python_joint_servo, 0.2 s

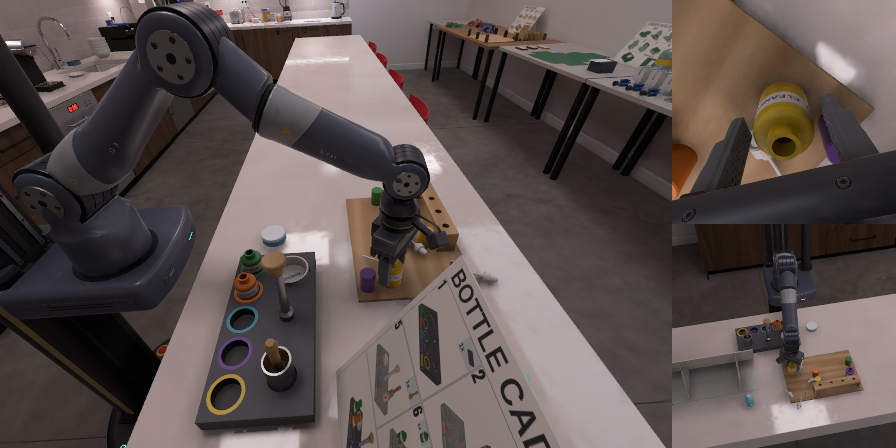R joints 8 61 55 0 64 30, 645 -82 46, -1 0 -100, -62 -79 1, 59. Torso joints 565. Base. Camera 527 -490 508, 2 77 -63, 100 -6 -4
arm.servo_j([0.138, 1.058, 0.967, -0.006, 1.123, 0.531])
arm.gripper.move(0.059)
torso.move(0.565)
base.move(0.000, 0.000, 0.000)

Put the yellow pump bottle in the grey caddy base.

arm.servo_j([0.139, 1.052, 0.978, -0.007, 1.110, 0.532])
arm.gripper.move(0.019)
